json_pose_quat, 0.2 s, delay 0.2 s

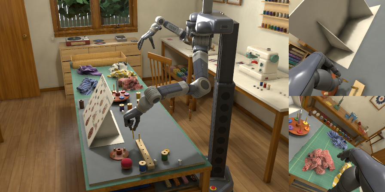R 440 -362 318, 0 0 -100, 97 26 0, 96, tips 15 -12 123, 21 106 124, 4 106 125, -13 107 122, -28 104 102. L 459 576 115, 0 0 -100, -98 21 0, 0, tips 15 -38 124, 16 -54 126, 6 -44 70, -10 -41 63, -21 -40 56. Base. Camera 300 1837 841, 7 -92 -39, -100 -7 -2
{"right": {"position": [0.440, -0.362, 0.318], "rotation": [0.001, -0.608, -0.794, 0.001], "gripper": 0.096, "thumb": [0.015, -0.012, 0.123], "index": [0.021, 0.106, 0.124], "middle": [0.004, 0.106, 0.125], "ring": [-0.013, 0.107, 0.122], "little": [-0.028, 0.104, 0.102]}, "left": {"position": [0.459, 0.576, 0.115], "rotation": [0.001, 0.628, -0.778, 0.000], "gripper": 0.000, "thumb": [0.015, -0.038, 0.124], "index": [0.016, -0.054, 0.126], "middle": [0.006, -0.044, 0.070], "ring": [-0.010, -0.041, 0.063], "little": [-0.021, -0.040, 0.056]}, "base": [0.000, 0.000, 0.000]}

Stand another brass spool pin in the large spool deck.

{"right": {"position": [0.440, -0.363, 0.318]}, "left": {"position": [0.514, 0.477, 0.129], "rotation": [0.001, 0.601, -0.799, 0.001], "thumb": [0.015, -0.044, 0.123], "index": [0.017, -0.049, 0.124], "middle": [0.006, -0.044, 0.071], "little": [-0.021, -0.040, 0.057]}}
